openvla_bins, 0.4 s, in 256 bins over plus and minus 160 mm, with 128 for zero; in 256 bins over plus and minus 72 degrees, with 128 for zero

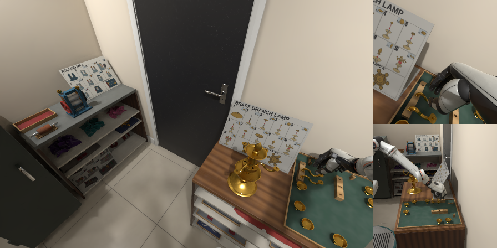R 676 228 825, -15 64 75, 54 -58 61, 17, tips 21 47 177, 33 86 178, 9 86 178, -14 57 94, -31 55 85. Base. Camera 1591, 0 -75 -67

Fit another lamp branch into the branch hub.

128 144 142 128 128 128 32 128 128 128 128 128 128 128 128 128 128 128 128 128 128 128 128 128 128
